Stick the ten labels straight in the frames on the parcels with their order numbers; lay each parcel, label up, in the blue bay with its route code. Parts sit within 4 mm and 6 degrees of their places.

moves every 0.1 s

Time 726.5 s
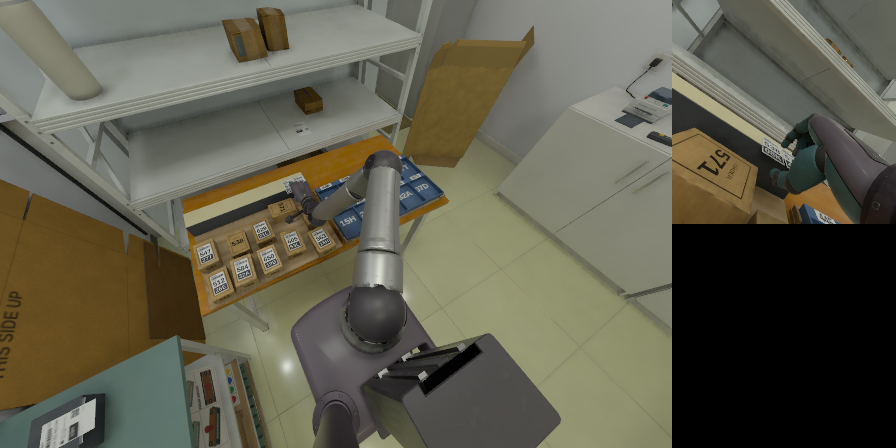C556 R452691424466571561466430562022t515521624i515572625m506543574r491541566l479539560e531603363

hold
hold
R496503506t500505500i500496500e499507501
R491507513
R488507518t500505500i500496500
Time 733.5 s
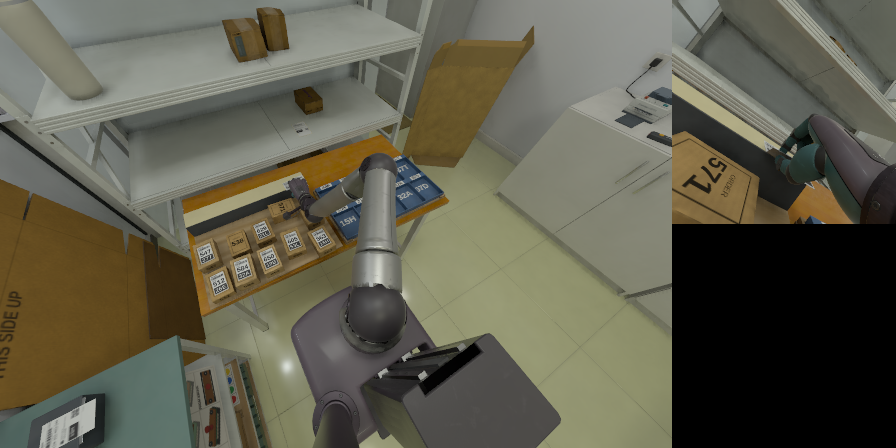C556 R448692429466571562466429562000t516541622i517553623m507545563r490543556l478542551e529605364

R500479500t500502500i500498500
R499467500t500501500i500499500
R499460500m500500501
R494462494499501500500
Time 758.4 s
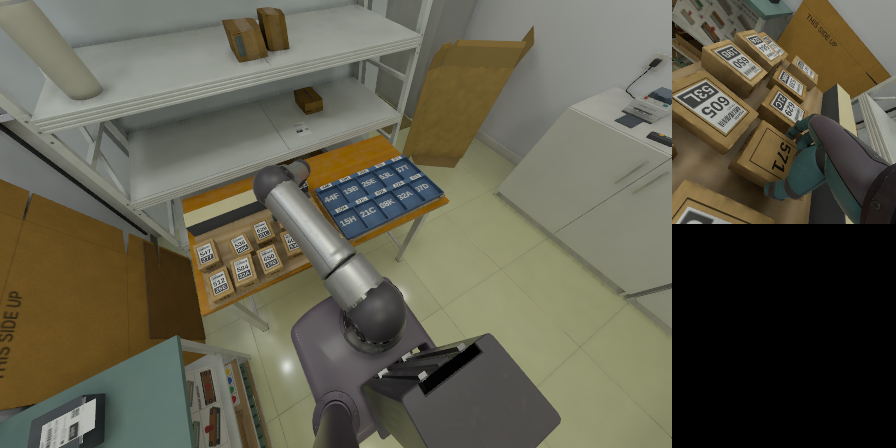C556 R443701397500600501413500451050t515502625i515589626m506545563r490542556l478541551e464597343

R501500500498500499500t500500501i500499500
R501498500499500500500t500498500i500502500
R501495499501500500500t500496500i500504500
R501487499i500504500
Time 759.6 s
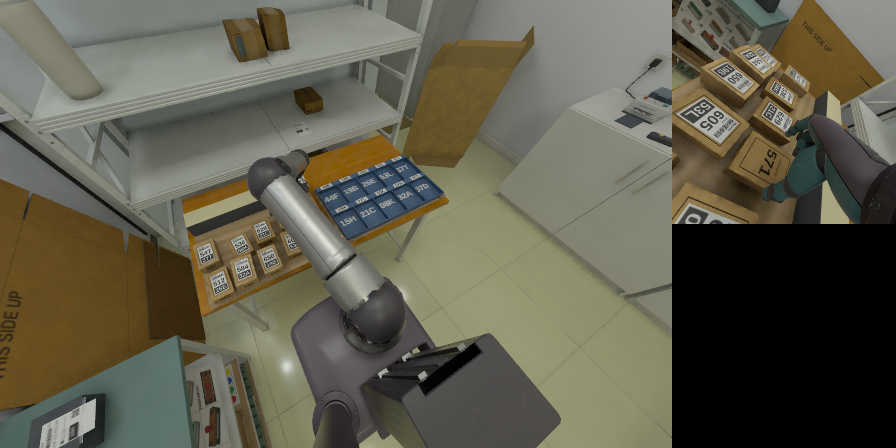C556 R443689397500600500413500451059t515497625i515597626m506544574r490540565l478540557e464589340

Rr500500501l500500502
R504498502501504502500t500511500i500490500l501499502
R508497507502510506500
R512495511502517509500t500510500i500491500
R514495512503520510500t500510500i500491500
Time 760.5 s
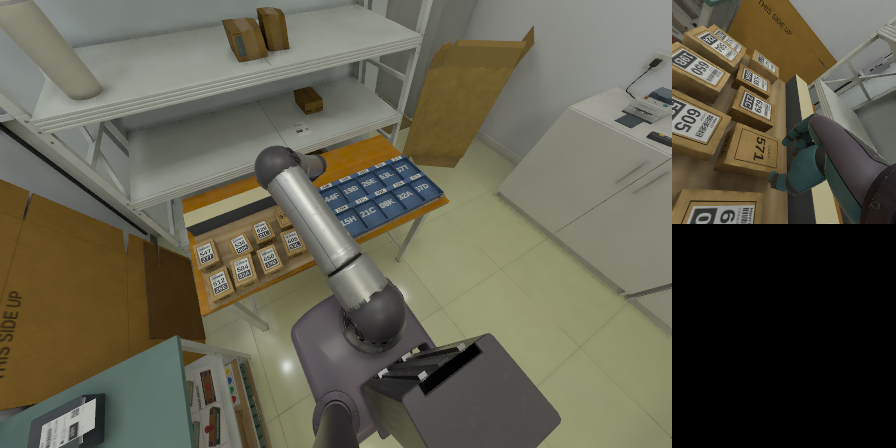C556 R448687403485599508402486483027t515518625i515577626m506544574r490540566l479539559e470583342

R514495512503521510500t500503500
R513496512503521510500t501503499i501493499
R513497512503521510500t501514497i502485497m500500498r500500498l500500498
R514498512504521511500t500501500i500500499m500500501r500499500l500500501
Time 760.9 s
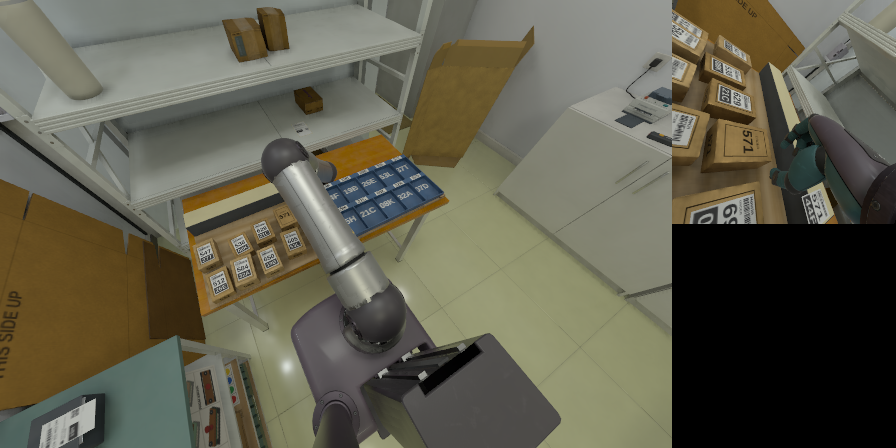C556 R451686408477596515403476503021t515522624i515570625m506544574r490540566l479539559e474580343

R514498513504521511500i499505501m500500501r500500501l500500501
R514498513503521511500i499508501r500500501
R513499512503521510500
R513500512503521510500
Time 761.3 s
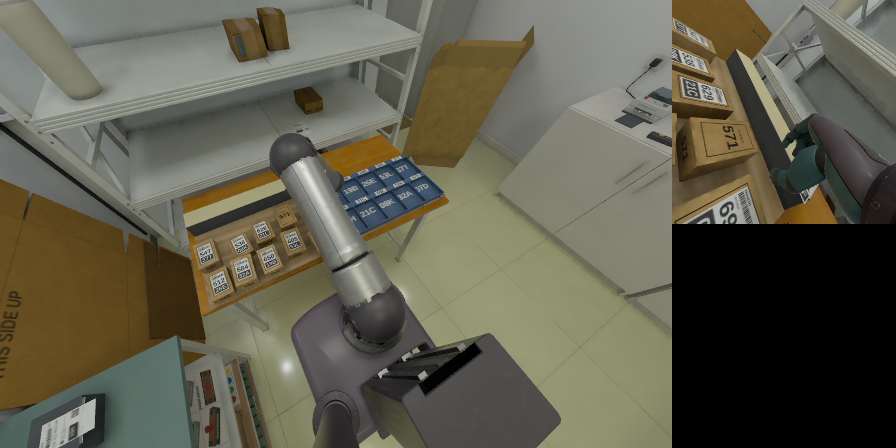C556 R456685413469592526412462528021t515522625i515572625m506544574r490540566l479539560e478578345

R512501511503521510500
R513502512503521510500
R513503512503521510500
R513503512504521510500
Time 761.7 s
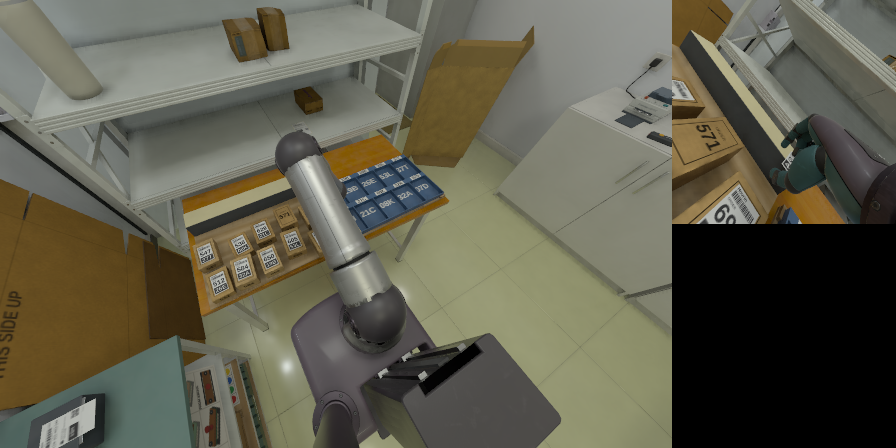C556 R460685418466587537426452546021t515522625i515572625m506544574r490540566l479539560e481579347

R512503512504521510500
R511503511504521511500e498510504
R509503510503521511500
R507504508503521510500
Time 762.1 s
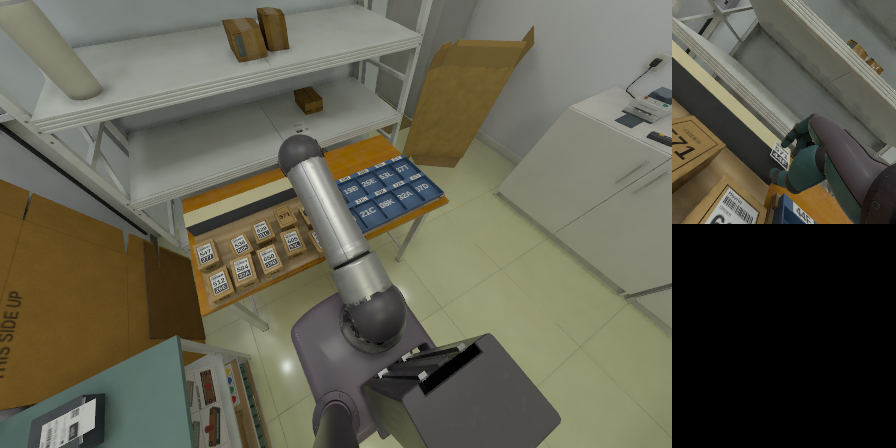C556 R463687422466581548446442560021t515522625i515572625m506544574r490540566l479539560e481582349

R505507513505518510500
R502514520508513510500
R501516522509508508500
R501512516507504505500
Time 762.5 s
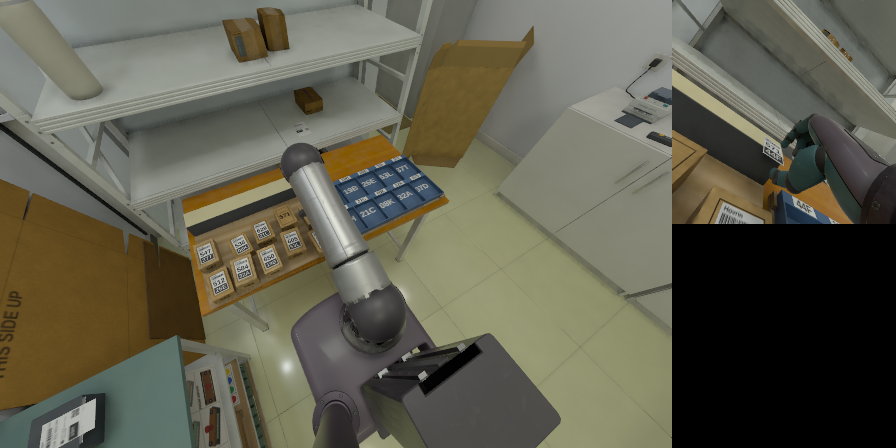C556 R464690429467573559463432564021t515522625i515572625m506544574r490540566l479539560e481590352

hold
R501500501
hold
hold
hold
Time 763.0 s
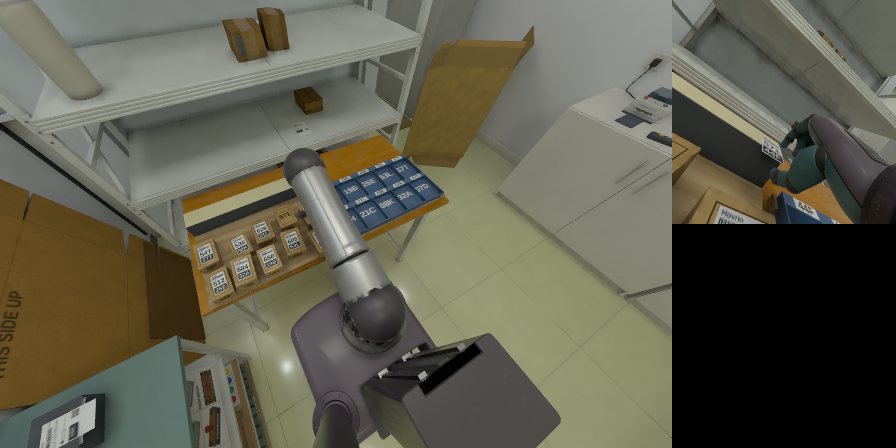C556 R464691431466571562466429562021t515522625i515572625m506544574r490540566l479539560e481593353

hold
hold
R500500500
hold
hold
R500499499
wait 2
R496503506t500506500i500496500
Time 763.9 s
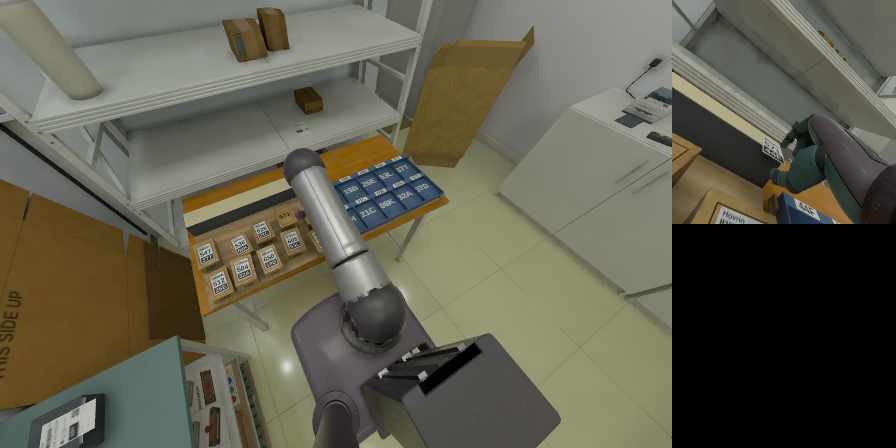C556 R464691431466571562466429562021t515522625i515572625m506544574r490540566l479539560e481593353

R492506513
R489507519t500506500i500496500
R490504519t500504500i500496500
R493500513i500496500
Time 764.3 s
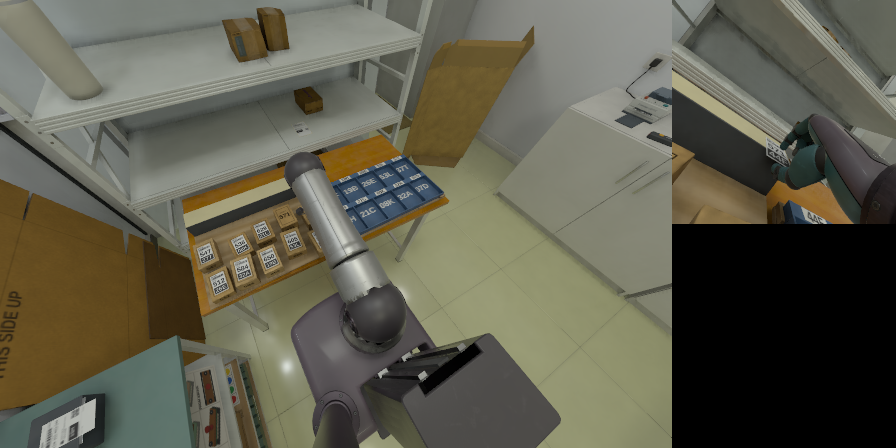C556 R461694436466571562466429562013t515528625i515568625m506544574r490540566l479539560e481597354

R497499506i500496500
Rt500505499i500496499
Rt501516495i502486496m500500497r500500497l500500498
Rt500506499i500496499m500500499r500500499l500500499
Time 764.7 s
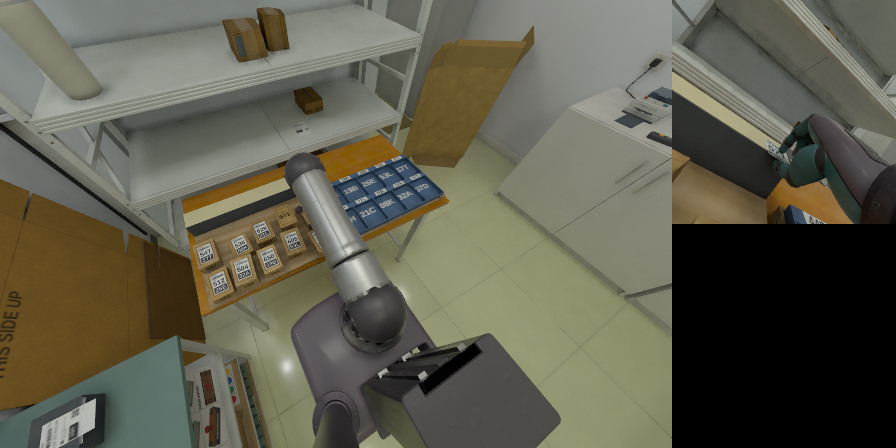C556 R460693438466571562466429562000t516538622i517557623m506544573r490540565l479539559e481597354

Rt501510497i501490497m500500498r500500498l500501498
R501499499t499496503i499503503m500500502r500500502l500500501
R502498498t499498502
R502497497t499498502i499508502
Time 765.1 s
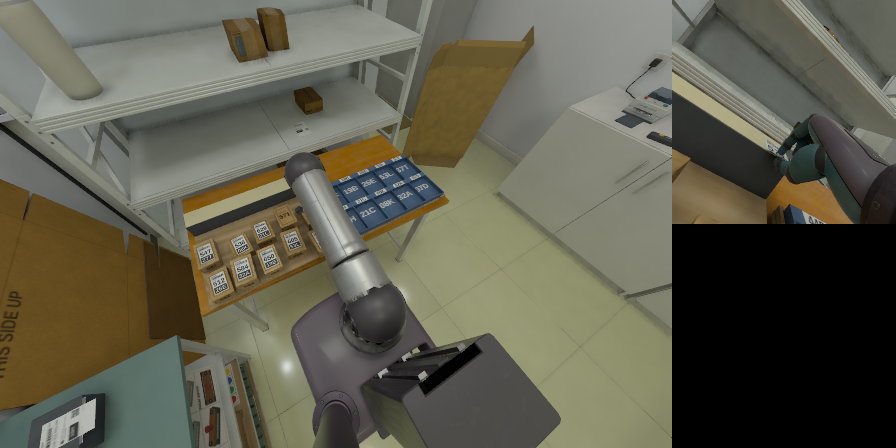C556 R460693437466571562466429562000t515538624i516559626m506544574r490540566l478539559e481597354

R502497497t500499500i500499500r500501500
R503497497t500501499i500497499m500500497r500500497l501500498
R503497496t500502499i501494499
R502497497m500500497r500500497l501500497
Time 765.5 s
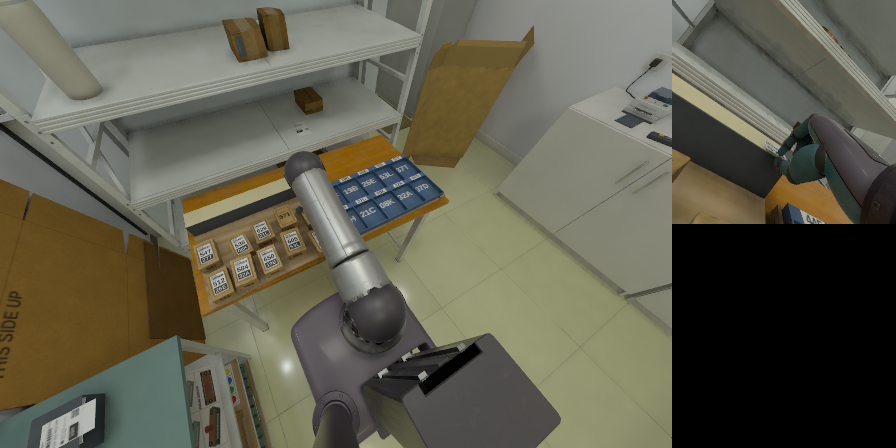C556 R460693436466571562466429562000t516539623i516556625m506544572r490540564l479539557e481596354

Rt500502500m500500497r500500497l500501498
Rr500501498
Rm500500498r500501498l500501499
R501491499t500501500i500499500
